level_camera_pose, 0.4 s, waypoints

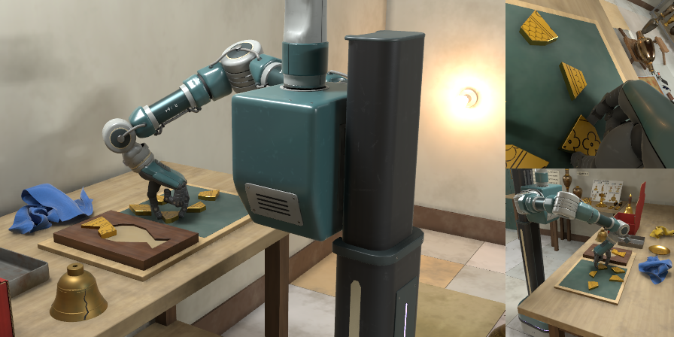R -195 544 1457, 0 100 0, 98 0 18, 21, tips 15 22 124, 15 72 125, 6 44 64, -10 41 57, -22 41 52. Base. Camera 571, 0 29 96, 100 1 0
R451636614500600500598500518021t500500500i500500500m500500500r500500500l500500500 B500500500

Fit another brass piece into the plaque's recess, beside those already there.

R451632614500600500597500526007t500511498i501489498m500501499r499501499
